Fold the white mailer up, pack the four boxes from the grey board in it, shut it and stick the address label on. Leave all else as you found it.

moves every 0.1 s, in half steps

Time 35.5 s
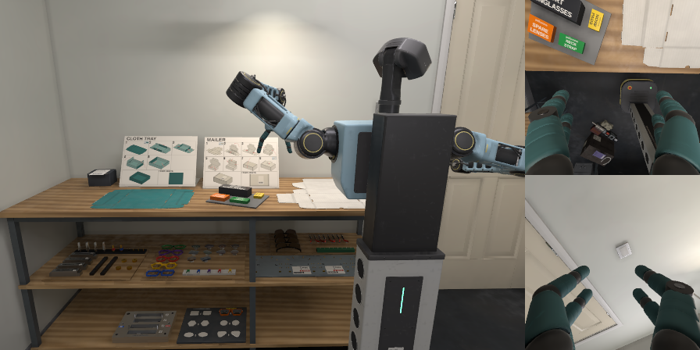C514 R707558648487482597410461480059t519462631i519538631m481537631r481463631e725551520 L515552596500600500600500504112t519566631i519434631m481434631r481566631e488491525

R364536509476504498500e492518533
R366534501469506498500
R380536493460506497500
R391536484455504496500
R400534477454500495500
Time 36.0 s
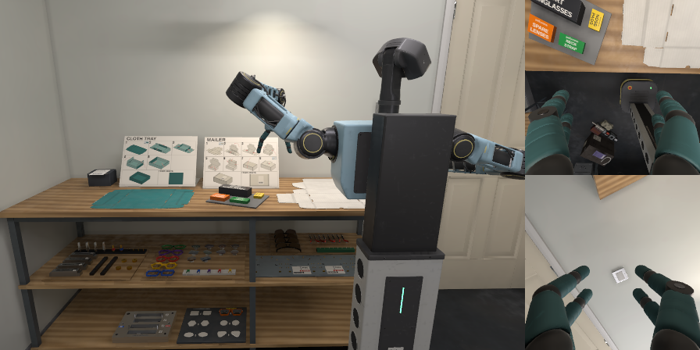C514 R679566649492505600409460495060t519462631i519538631m481538631r481463631e723552529 L515552596500600500600500504112t519566631i519434631m481434631r481566631e488491525

R407530472454496495500
R416528468454492495500
R423524468454488492500
R431522464456486491500
R437518462457484490500
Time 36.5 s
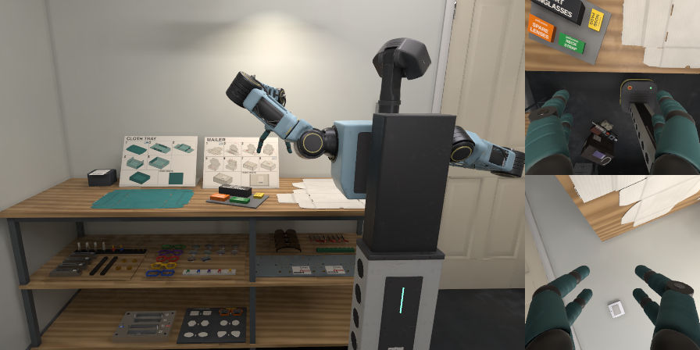C514 R661574642489539591406465503059t519462631i519538631m481538631r481463631e721553537 L515552596500600500600500504112t519566631i519434631m481434631r481566631e488491525

R444516459458484491500
R450512457458482491500
R456510455458482491500
R462506453459482488500
R470502453459484488500
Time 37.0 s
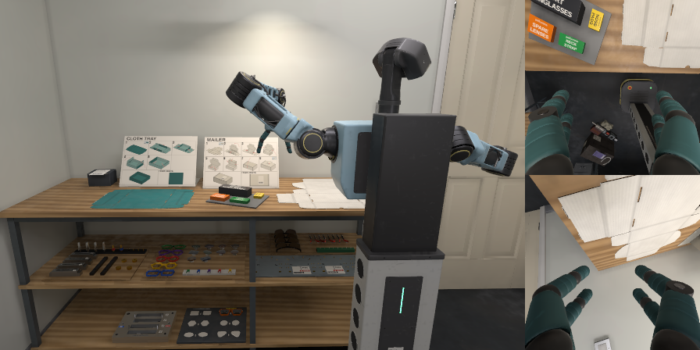C514 R650577633483564575404473501059t519462631i519538631m481538631r481463631e718553544 L515552596500600500600500504112t519566631i519434631m481434631r481566631e488491525

R474498452459484488500
R481492452460484490500
R487488450460484490500
R493482448458486491500
R499476446457488490500e484480535
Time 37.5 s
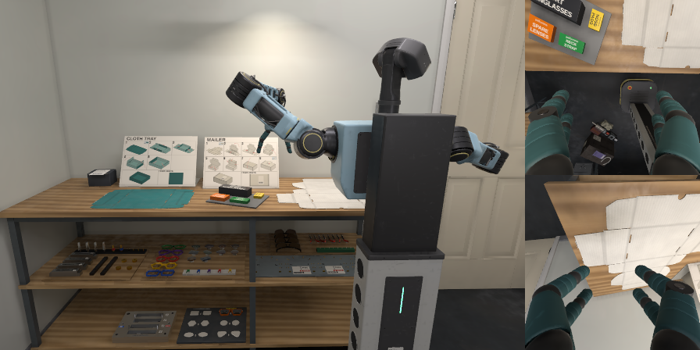C514 R645576620482587546402483495059t519462631i519538631m481538631r481463631e714552552 L515552596500600500600500504112t519566631i519434631m481434631r481566631e488491525

R505466444456490491500e485476534
R511458444457492492500e486476531
R510466460469496496500e490482523
Re492492513
hold
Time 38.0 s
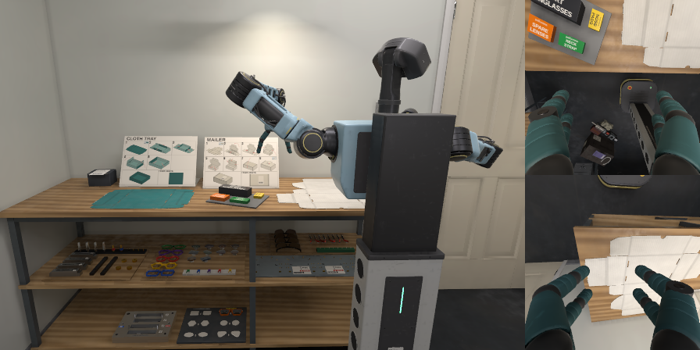C514 R647570609485597521401487492059t519462631i519538631m481538631r481463631e712547557 L515552596500600500600500504112t519566631i519434631m481434631r481566631e488491525

hold
hold
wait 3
R500498500
hold
hold
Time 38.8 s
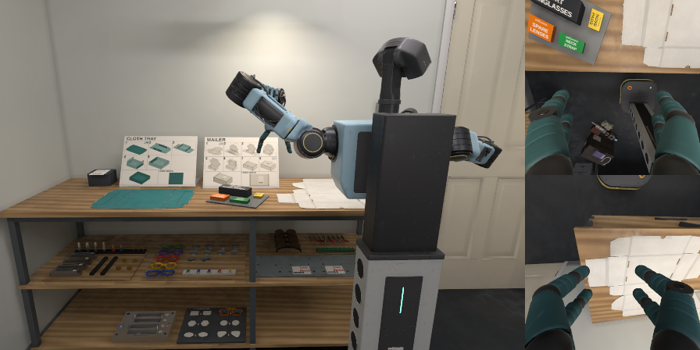C514 R647570609485597521401486493059t519462631i519538631m481538631r481463631e712547557 L515552596500600500600500504112t519566631i519434631m481434631r481566631e488491525

R499500498
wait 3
L506502498501496492500
L517506500506488478500e489514488
L531510502509478458500e479524478
R500498497 L548508507513466438500e469536468
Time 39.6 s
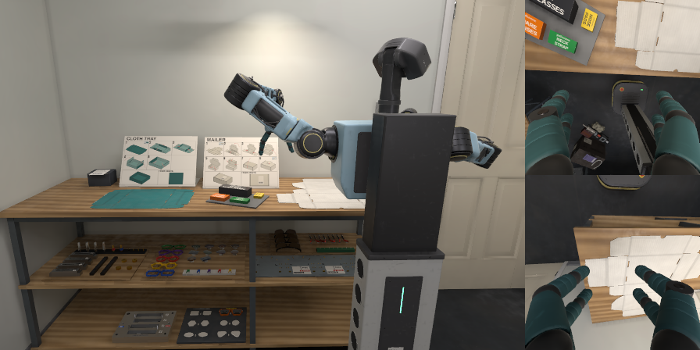C514 R647570610485597521401486493059t519462631i519538631m481538631r481463631e712548557 L518553597512599503599488510112t519566631i519434631m481434631r481566631e486493523

L564498515515454416500e458554461
L577480530513442398500e453572458
L584456545509432378500e451594462
L581432562500422360500e453614468
L568414577487416345500e458636481
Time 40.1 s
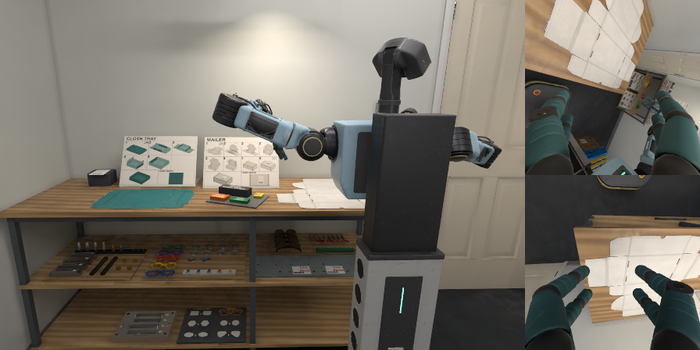C514 R647570609485597521401486493059t519462631i519538631m481538631r481463631e712548557 L536546606572561532546422543112t519566631i519434631m481434631r481566631e476510514

L550414590465414336500e470648503
L540434597439420331500e483658528
L549478598411430334500e504656555
L578532587389446351500e522642579
L598588564376458388500e533608588
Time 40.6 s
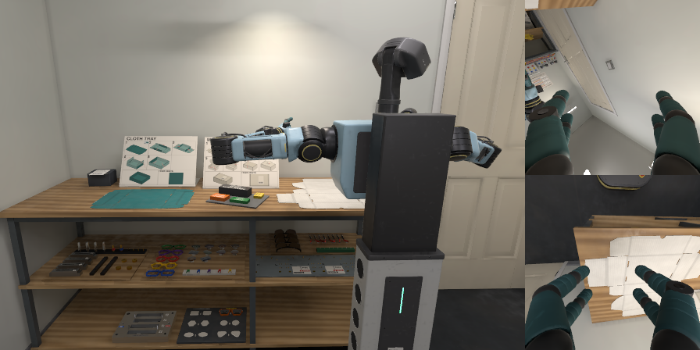C514 R646570609485597521401487493059t519462631i519538631m481538631r481463631e712548557 L545533626571491570433462564112t519566631i519434631m481434631r481566631e473542520

L576626538379460435500e530560573
L520642513387454479500
L465636494393452507500
L441614472397456519500e504468532
L448584454405468523500e506460538
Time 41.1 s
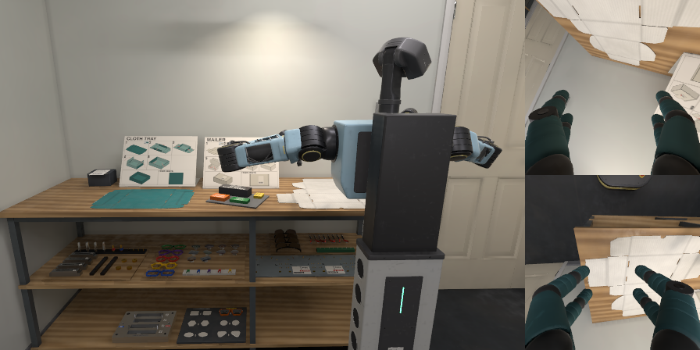C514 R647570609485597521401486493059t519462631i519538631m481538631r481463631e712547557 L550564632540544581411538523112t519566631i519434631m481434631r481566631e477547531

L461554442416480528500e508458541
L472528433427494530500e510458540
L478510427436502528500e507454532
L478498424442506526500e506458528
L480490427450508523500e509466526
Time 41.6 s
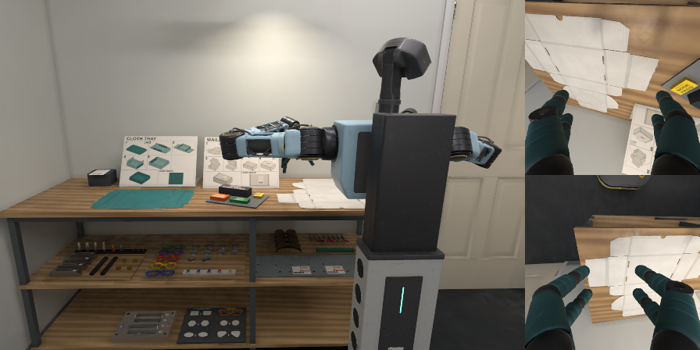C514 R647570609485597521401486493059t519462631i519538631m481538631r481463631e712548557 L542573617521586546403525498112t519566631i519434631m481434631r481566631e478537537

L482486436457510520500e508470521
Re502492499 L486484448466508515500e508472517
L488486461476508511500e507482510
L492490476485504506500e506488508
hold
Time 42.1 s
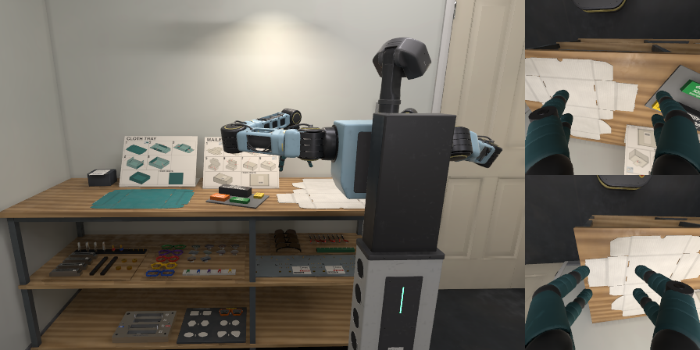C514 R647570609485597521401486493059t519462631i519538631m481538631r481463631e712547557 L539570605514597522401514498112t519566631i519434631m481434631r481566631e478532540

hold
hold
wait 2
L502498496
hold
hold
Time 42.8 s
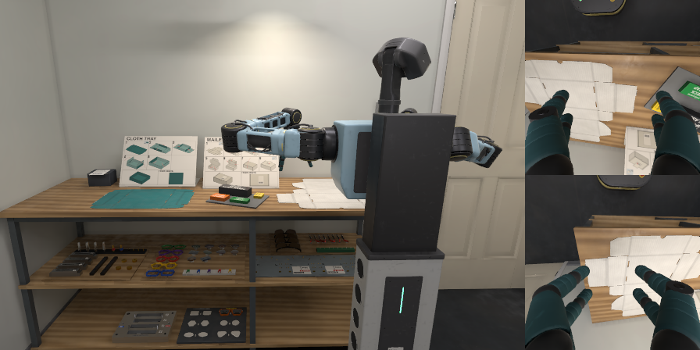C514 R647570609485597521401486493059t519462631i519538631m481538631r481463631e712547557 L539570605513597521401514498112t519566631i519434631m481434631r481566631e479532540

L500498497
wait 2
R499516536501500502500 L500516537503502500500t500488500i500512500m500512500r500488500
R500534573504500502500 L501534574504502499500
R498548601505500504500 L501546602506502498500t500489500i500511500m500511500r500489500
R497550607508498504500 L503550608508500497500t500490499i500510499m500510499r500490499
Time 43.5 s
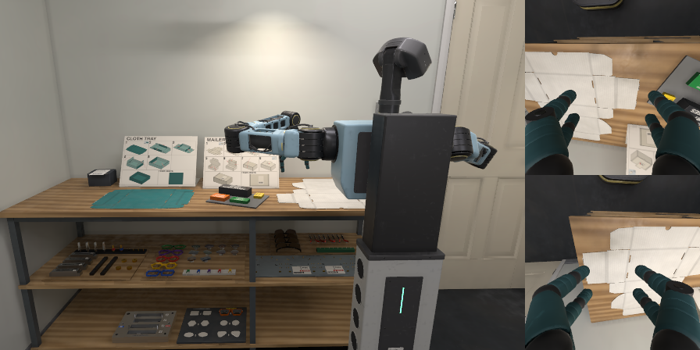C514 R646575620484596521401485493059t519462631i519538631m481538631r481463631e708549561 L539575615514596522401514500093t519554631i519445631m481445631r481555631e482534546

R499550606510498503500 L503550608509500496500t500489500i500511500m500511500r500489500
R499548603510500503500 L503548605510500497500t500489500i500511500m500511500r500489500
R499548603510500503500 L501546604510502497500t500490500i500512500m500512500r500488500e547518552
R498548604510500503500 L502548606510502497500t500495500i500504500m500504500r500496500e554516555
R497548607510500503500 L503550608510500497500t500496500i500504500m500504500r500496500e561518554
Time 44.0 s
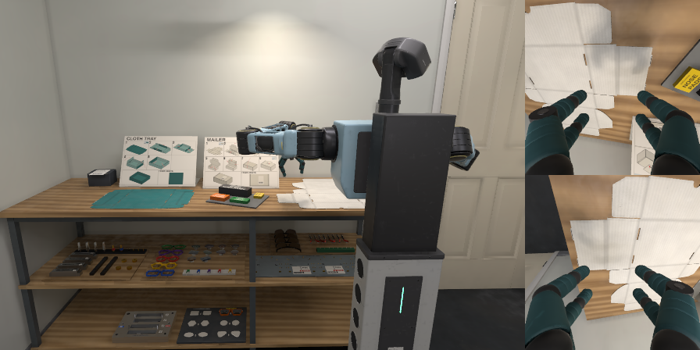C514 R645586644481595525402483491059t519462631i519538631m481538631r481463631e698553569 L539586640517595527402517502065t519540631i519459631m481459631r481541631e492538559

R497548607512500503500 L503550608510500497500t500497500i500505500m500505500r500495500e570518557
R499548606512500503500 L502548606510500497500t500488499i500518498m500518498r500482498e582520559
R498552601510500503500 L502550603512500499500t500495500i500507500m500507500r500493500
R499558588510500503500 L501558589512500499500t500502500i500498500m500498500r500502500
R499568568 L501568572
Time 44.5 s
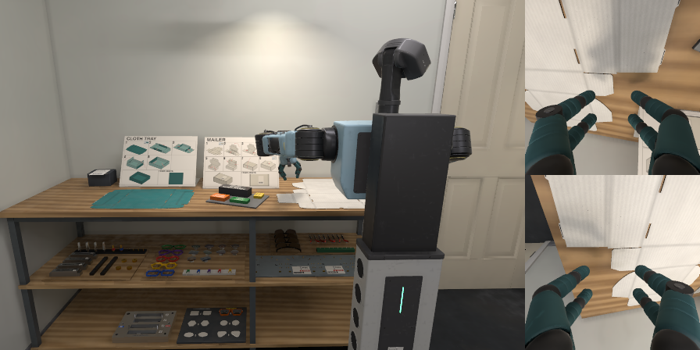C514 R644598668477593530403480489059t519462631i519538631m481538631r481463631e680552578 L540598664520593531402519504049t519533631i519468631m481468631r481532631e510543572

R500576540507502500500 L500576543i500494500m500494500
R500576517 L500576517
R501552502 L500554500
L499526496
L499506496503500500500
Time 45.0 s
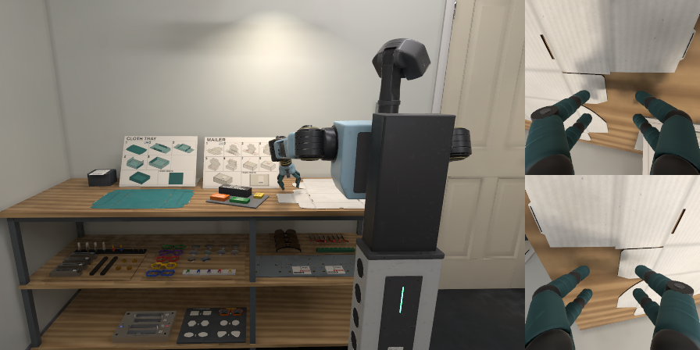C514 R644612674478592532403480489059t519462631i519538631m481538631r481463631e671554580 L540612670520592533402519504059t519538631i519462631m481462631r481538631e522548575

hold
R500500497
hold
hold
hold
hold
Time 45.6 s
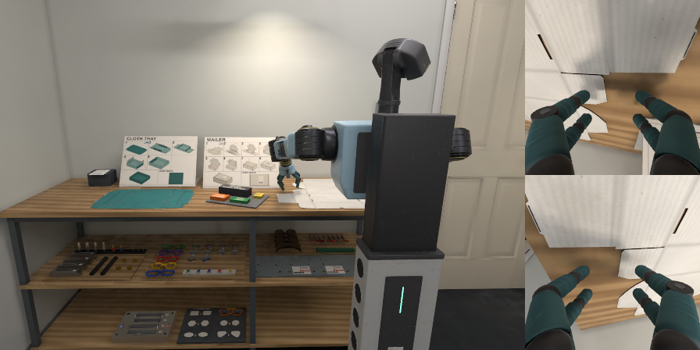C514 R644612674478592533403480489059t519462631i519538631m481538631r481463631e671554580 L539612670520592534402519504059t519538631i519462631m481462631r481538631e522548575

R500496493
L502496493
R500496493
hold
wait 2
R501500494 L499500496
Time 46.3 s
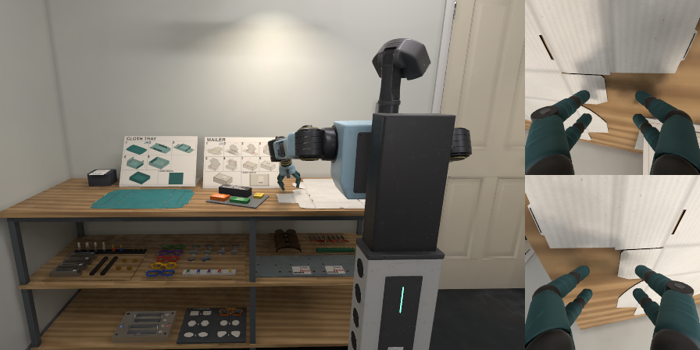C514 R644612673478592533403480489059t519462631i519538631m481538631r481463631e672555580 L540612670520592534402519504059t519538631i519462631m481462631r481538631e521548575

R501504494 L498506494
R501510494 L500510493
R499512496 L501512494
R499512496 L501512494
R499512496 L501512494
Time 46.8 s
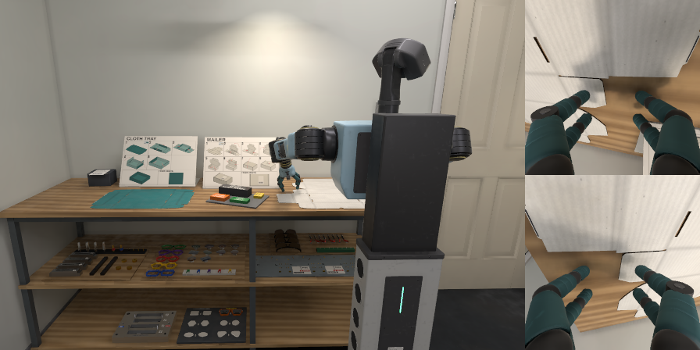C514 R644614673478592533403480489059t519462631i519538631m481538631r481463631e671555580 L540614669520592534402519504059t519538631i519462631m481462631r481538631e522549575

R501512494 L501510494
R499498496 L501498494
hold
hold
hold
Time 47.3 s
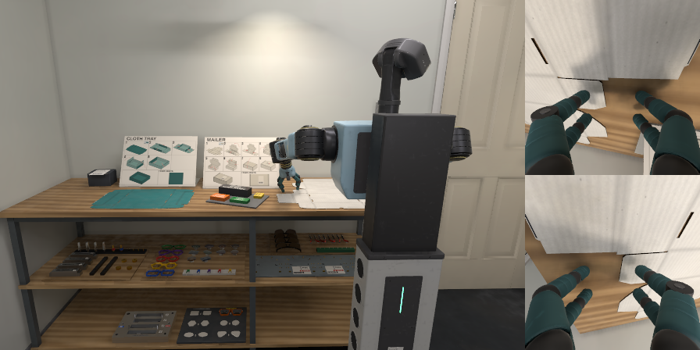C514 R644615673478592532402481489059t518462631i519538631m481538631r481463631e671555580 L540615669519592534402519504060t518538631i519462631m481462631r481538631e522550575

hold
hold
R501500474 L499498476
R501500452 L500500453
R502500426 L500500427
R502500413 L501500412
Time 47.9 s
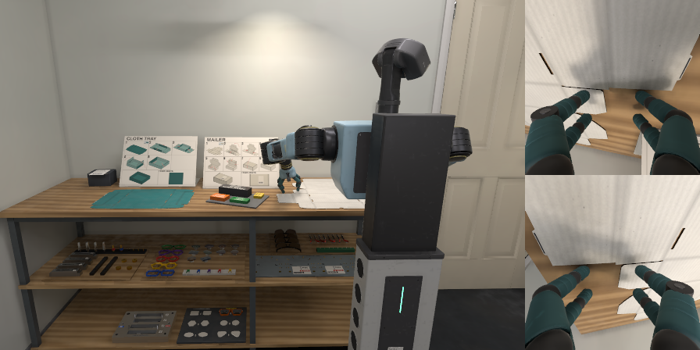C514 R644615669478592533402481490059t518462631i519538631m481538631r481463631e680560575 L540615665519592534402519504059t518538631i519462631m481462631r481538631e511551570

R502500406 L503500403
R502500406 L503500403
R502500406 L503502403e433492448
R502502406 L502502406
R502502406 L502500406
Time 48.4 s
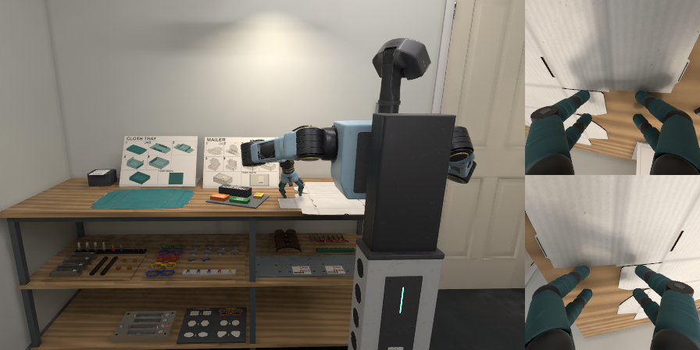C514 R645614647478592534402481490060t518462631i519538631m481538631r481463631e698565563 L540615643519592535402519504060t518538631i519462631m481462631r481538631e493550557

R500502410 L503500410
R500500427 L500500427
R502500449 L502502449499500498500
R501502472 L501502472
hold
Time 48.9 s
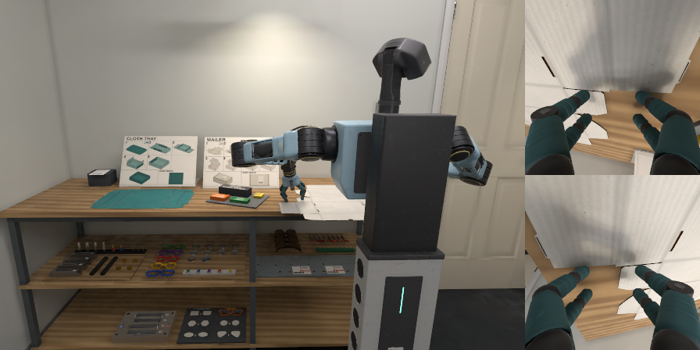C514 R646615632478592533402481489059t518462631i519538631m481538631r481463631e706565554 L541615628519592535402519504060t518538631i519462631m481462631r481538631e486549549

hold
hold
R498456504 L501476514495500494500
R492416503500500500500 L500454527493500488500t501501500
R471406482500500497500 L503450530490502480500
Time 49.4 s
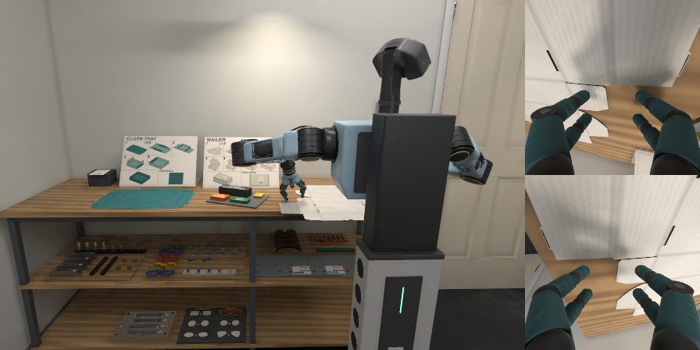C514 R645608633478592533403480489060t518462631i519538631m481538631r481463631e706563556 L541611630522592533403522504060t519538631i519462631m481462631r481538631e486548550

R444430449500502493500 L504464522486504475500
R424464425500504490500e483498520 L505478514483506470500
R414490412500504487500 L506484511482506469500t499500500
R411506404500504487500 L506490508482504469500
R411510401499504488500 L508492507483504470500
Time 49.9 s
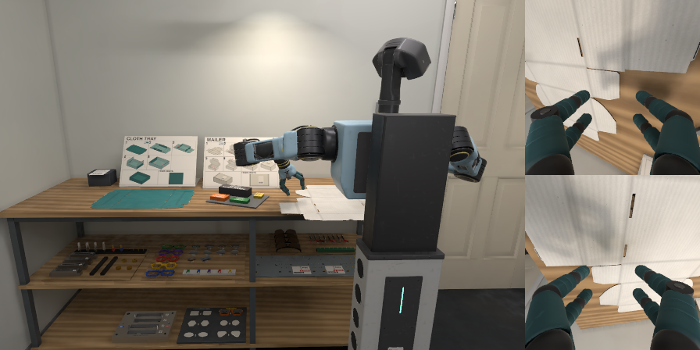C514 R630600617486593534401488492060t519462631i519538631m481538631r481463631e702563560 L543606634543588520410543503060t518539631i519462631m481462631r481538631e489549553

R411510401499504488500 L506492505484504469500
R411512401499504488500 L508494504484506469500
R413514403499504488500 L508500504483506468500
R416522408500504490500 L509506506484506469500
R435548426500502493500 L510524503487504470500
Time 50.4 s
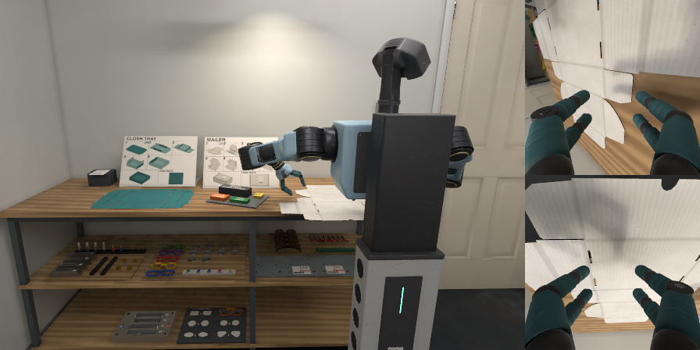C514 R611604595496594534400497495060t519462631i519538631m481538631r481463631e686571566 L545605635564576507423564499060t518539631i519462631m481462631r481538631e494553557

R456574448501502494500 L511538502491502472500
R477572470 L509532498494500479500
R492552486 L506516498
R500536493498498501500 L503502498500500497500
R503528498 L508500497
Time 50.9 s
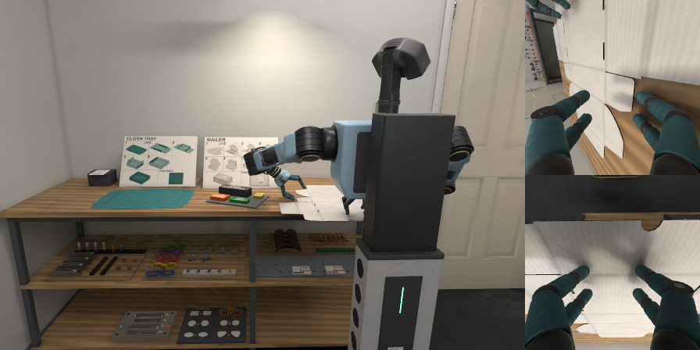C514 R605616589499594535400500496060t519462631i519538631m481538631r481463631e681577564 L546610636575567503433575497060t518539631i519462631m481462631r481538631e498558559

R503520498 L534500499e508498507
R501504502 L560498500e512498513
R502470519496500501500 L554496499
R500442540488500501500
R500450560477500500500 L509498498
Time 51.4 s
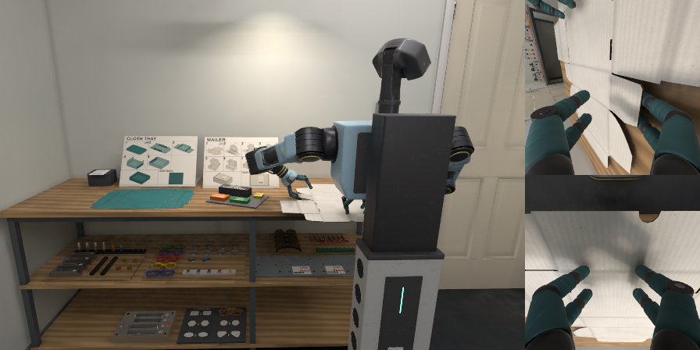C514 R605614592498595531400500496060t519462631i519538631m481538631r481463631e680576565 L555610636574567503433574497060t518539631i519462631m481462631r481538631e500558560

R498476571466500498500
R498496577462500499500
R499506576462500499500
R500522557470500500500
R502536536480500500500
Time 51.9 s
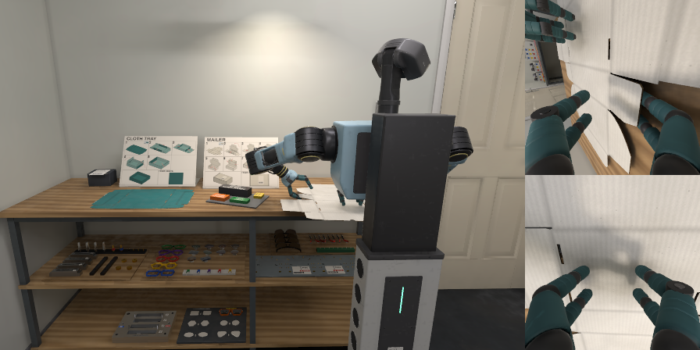C514 R604613607500600504400500496060t519462631i519538631m481538631r481463631e672571572 L555610636574567503433574497060t518539631i519462631m481462631r481538631e500558560

R502542516491500502500
R502536506 L502498496
R503524500m500501500
Lt501499500
Lr500499500
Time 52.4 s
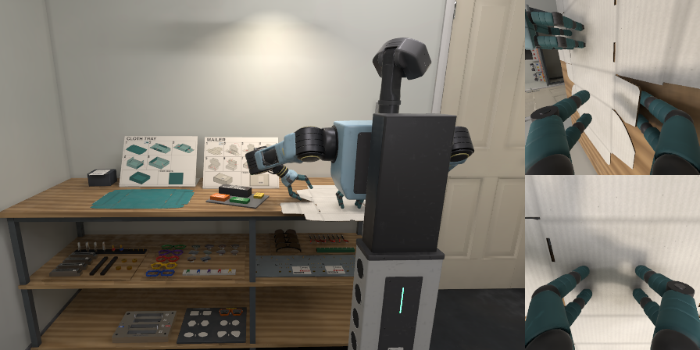C514 R604618609500600500400500496060t519462631i519538631m481537631r481462631e670571572 L555610635574567503433575497060t518539631i519462631m481462631r481539631e500558560

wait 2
Rm500502500
Lt500498500
L502500503
Rr500500501 L503502508
hold
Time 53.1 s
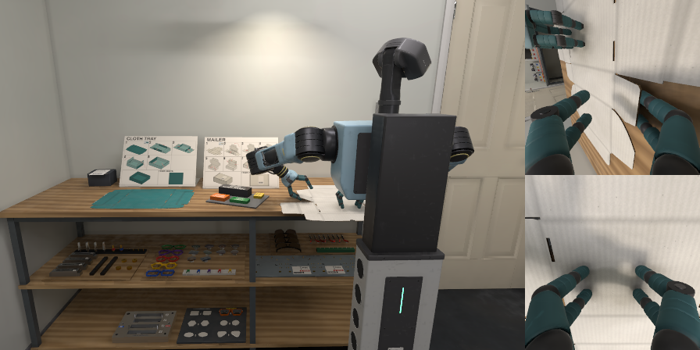C514 R604618609500600500400500496060t519462631i519538631m481537631r481462631e670571572 L555611636575567503433575497059t519538631i519462631m481462631r481538631e501558561

Rm500503501 Lt499499500
Rr500499501
hold
Rt500501501
hold
L510502503500500513500
L520504503500500527500
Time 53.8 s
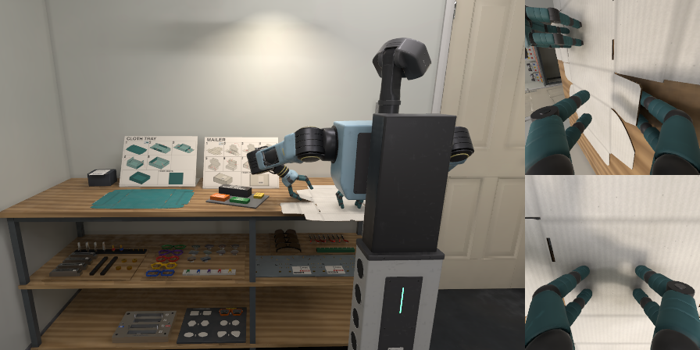C514 R604618609500600500400500496060t519462631i519538631m481537631r481462631e670571572 L555611636572570503430572497059t518538631i519462631m481462631r481538631e501558561

Rm500504501 L528498501499500538500
L533490500498502541500t501500500
L538476501500500543500
L547466502500500543500
L555464504498500544500
